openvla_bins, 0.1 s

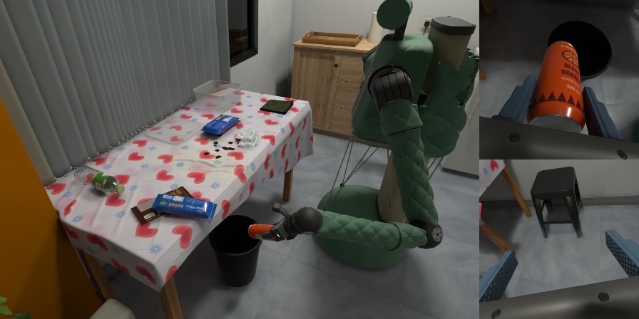R 940 -602 2058, -84 34 43, 20 -54 82, 110. L 116 270 1117, -50 35 80, 68 -41 61, 56. Base. Camera 1430, -3 -84 -54

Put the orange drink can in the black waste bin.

128 128 128 128 128 128 255 131 139 144 128 129 129 121 128 128 128
